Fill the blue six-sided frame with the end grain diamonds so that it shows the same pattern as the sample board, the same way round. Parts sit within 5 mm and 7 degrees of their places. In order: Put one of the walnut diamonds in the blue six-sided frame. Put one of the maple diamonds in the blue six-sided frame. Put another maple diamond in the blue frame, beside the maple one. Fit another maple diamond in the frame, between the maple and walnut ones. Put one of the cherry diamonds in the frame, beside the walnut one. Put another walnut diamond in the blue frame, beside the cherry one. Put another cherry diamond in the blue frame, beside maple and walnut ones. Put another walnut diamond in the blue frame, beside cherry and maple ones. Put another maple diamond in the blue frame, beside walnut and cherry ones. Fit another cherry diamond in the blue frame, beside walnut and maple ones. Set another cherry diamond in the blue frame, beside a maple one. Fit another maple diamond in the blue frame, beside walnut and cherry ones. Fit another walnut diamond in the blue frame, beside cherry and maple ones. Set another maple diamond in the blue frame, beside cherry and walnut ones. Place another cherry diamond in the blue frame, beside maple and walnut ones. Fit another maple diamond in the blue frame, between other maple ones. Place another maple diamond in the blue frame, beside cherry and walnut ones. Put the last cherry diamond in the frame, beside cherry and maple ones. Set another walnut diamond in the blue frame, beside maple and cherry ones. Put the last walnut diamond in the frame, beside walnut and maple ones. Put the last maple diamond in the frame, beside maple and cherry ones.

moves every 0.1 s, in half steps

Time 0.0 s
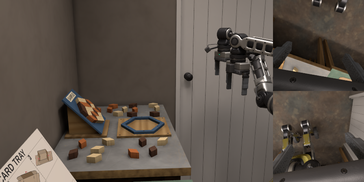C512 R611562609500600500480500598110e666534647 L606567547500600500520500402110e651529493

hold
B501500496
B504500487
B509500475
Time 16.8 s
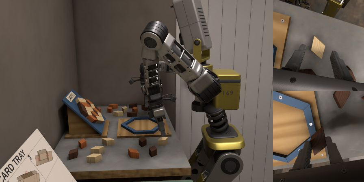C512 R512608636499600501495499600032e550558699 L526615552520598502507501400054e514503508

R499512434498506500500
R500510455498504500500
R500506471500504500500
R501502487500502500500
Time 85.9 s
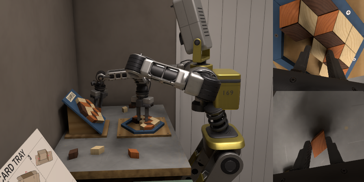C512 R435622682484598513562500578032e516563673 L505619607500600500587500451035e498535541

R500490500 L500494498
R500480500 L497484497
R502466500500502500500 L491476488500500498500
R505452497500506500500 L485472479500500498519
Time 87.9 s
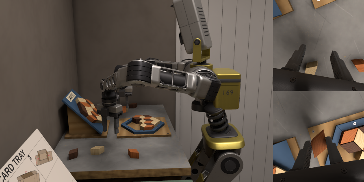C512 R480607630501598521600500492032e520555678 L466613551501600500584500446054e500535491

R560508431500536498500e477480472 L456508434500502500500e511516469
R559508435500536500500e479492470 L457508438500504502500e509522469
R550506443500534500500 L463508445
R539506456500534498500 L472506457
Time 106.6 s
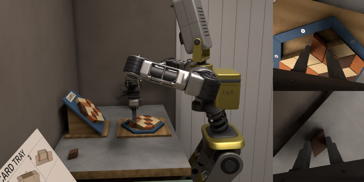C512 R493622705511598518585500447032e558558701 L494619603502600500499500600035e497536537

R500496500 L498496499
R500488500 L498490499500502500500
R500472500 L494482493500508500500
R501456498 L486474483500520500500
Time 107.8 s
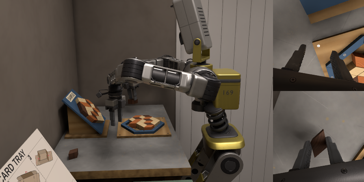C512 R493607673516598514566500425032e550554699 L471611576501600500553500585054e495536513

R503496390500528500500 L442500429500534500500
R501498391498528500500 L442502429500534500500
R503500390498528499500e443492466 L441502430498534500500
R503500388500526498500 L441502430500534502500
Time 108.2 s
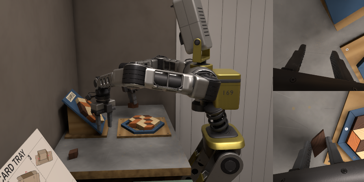C512 R493606651519598511551500414032e538553693 L459612562501600499571500571054e495539503

R501500391500526500500 L442504429500534500500
R501502391500528500500 L441504430500534500500
R501504391498528500500 L441506430500534502500
R503506388498528500500 L442508429500534502500
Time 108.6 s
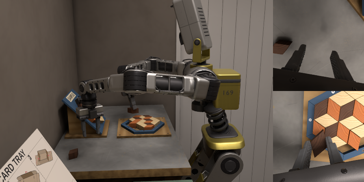C512 R494607624521598506530500405032e524554682 L444613544501600500588500547054e496544497

R503506390500528500500 L443508431500534500500
R502508395500528500500 L443508431498534500500
R501508405498526500500 L449508438499536502500
R500506420498522500500 L458508450500536502500
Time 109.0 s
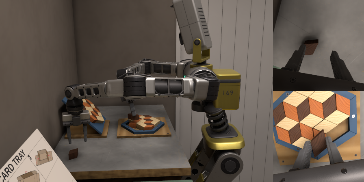C512 R494608601522598502510500400032e512555668 L432615530500600500597500522054e495548497

R501504440500518500500e477494456 L469506464500530500500
R502504463500512500500e488492476 L480504478500524500500
R500502482499506502500e495500489 L489502488500516502500e496498507
R501500494 Le499492502
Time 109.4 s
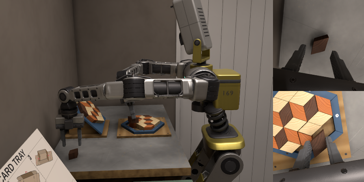C512 R494609594521598500502500400032e509555661 L428615526500600500600500507054e494551499

hold
hold
L500500498
hold
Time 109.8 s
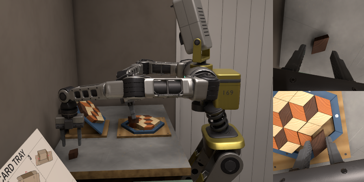C512 R494609594521598500502500400032e509555661 L428615525500600500600500507054e494550499

hold
L498500500
hold
L500500500
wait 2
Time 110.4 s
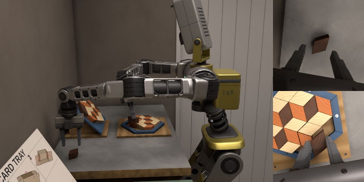C512 R494609594521598500502500400032e509555661 L428615525500600500600500507054e494550499

R500506500 L502502500
R500514500 L504506501
R500520500502502500500 L504512501
R500522500 L504516501498502499500
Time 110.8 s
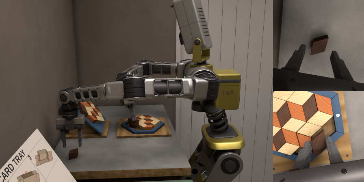C512 R494612594521598501502500400032e509556661 L428617526500600500600500507054e495550499

R505518503500500500500 L502518500
R508512506 L500518500500500500500
R505512505 L500518500
R500516502 L500518500
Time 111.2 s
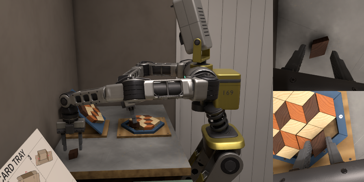C512 R495615595521598501502500400032e509558662 L429621526500600499600500506054e494552499

R500516502 L500514500
R500512502 L500508502
R500506500
R500502500 L500500500
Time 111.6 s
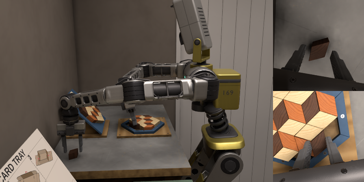C512 R495618595521598501502500400032e509559662 L429623526500600499600500506054e494553500

hold
hold
R500500500500500500503 L500500500500500500475
hold
hold
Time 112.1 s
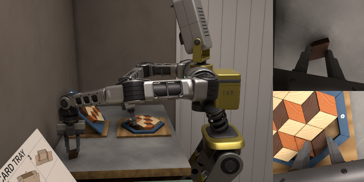C512 R495618595521598501502500400035e509559662 L429623526500600499600500506032e494553500

L500500500
R500496500 L500496500
R500490502 L500488500
R500480510 L500472500
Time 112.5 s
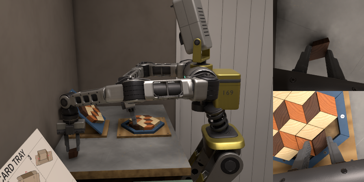C512 R495617596521598501502500400035e509559662 L429621526500600499600500506032e494553499

R499472523498500500500 L502456501500498500500
R499474541499498502519 L510450508500490500500
R499484560501498504500 L518452516500478500500
R496492571501500504500 L529462526500470500500
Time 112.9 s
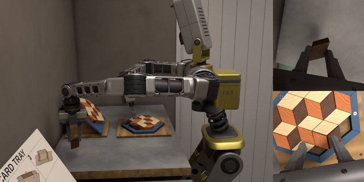C512 R495612606519598501502500400054e514556670 L432610528500600499598500518032e495547497

R491494578499500504500 L539476536500468500500
R488496579499498504500 L549488544500466500500
R483498576501498504500 L557492550502466500500
R477498571501500504500 L562494553501466498500
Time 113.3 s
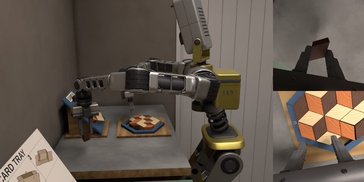C512 R492611621516599500503500400054e523555682 L441608537499600500592501539032e498542493

R472498566501500504500 L562494553500466498500
R467500563501498506500 L560496556500466500500
R464500558499498506500 L562498555502466500500
R458500551499500504500 L562498553501466498500
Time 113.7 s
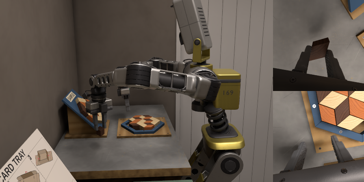C512 R484611637512599500504499400054e529555687 L457607550500600500576500564032e499538493

R454502548501500504500 L560498556500464498500
R448504543501498506500 L560500556500464500500e498476525
R445504537501498506500 L562500553500466500500
R440506532501498504500 L562502553500466500500
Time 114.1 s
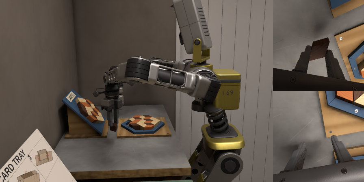C512 R473612646508600500505500400054e529556687 L471607562500600499557500582032e498533497

R435506528499500506500e477498481 L560504556502466500500
R429506523499500506500e471496474 L560504556502466500500
R424506518499498506500 L562504553500466500500
R421508514501498506500 L559506552500466498500
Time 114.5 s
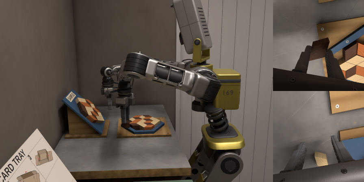C512 R457613651505600500506499400054e522556680 L485608574500600500533500594032e497530506

R418510509501500506500 L558506554500464498500
R423508504499500506500 L554506549500464500500
R432508499 L544506539502466500500
R448506498501500504500 L533504527502470500500
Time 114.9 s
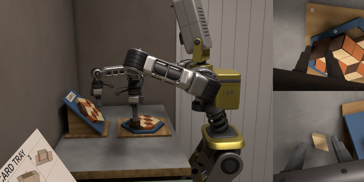C512 R441615652502600499506499400054e512557667 L496609584500600500507500600032e497528516

R466504496501498504500 L521504518500476500500
R481502498 L511502510500486500500
R492500500500500502500 L503500505
hold
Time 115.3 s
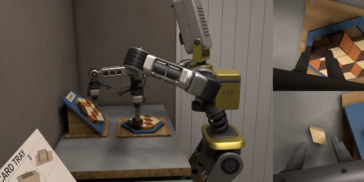C512 R437615652501600500507500400054e509558661 L498609586500600500498500600032e497527519

L500500500
hold
hold
R500502500 L501508498500500498500
R502506500500502502500 L503516495499500496500
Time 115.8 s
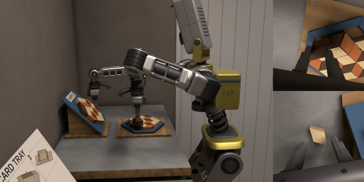C512 R437616652500600500506500400054e509558661 L499611586501600500499500600032e497527519

R501512498 L501520498
R501516498 L500520500
R500518498 L501516506
R500518500 L502512510
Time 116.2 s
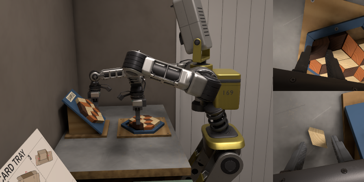C512 R437619652500600500506500400054e509559662 L499614586502600500499500600032e496530520

R500518500 L502514508
R500518502 L500518502
R500514500 L500516500
R500508500 L500512502
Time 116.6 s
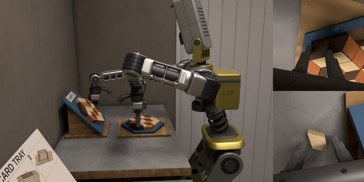C512 R438623652500600500506500400054e509561661 L499618587502600500499500600032e496532522

L500508500
hold
L500500500
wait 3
R500500500500500500475 L500500500500500500503
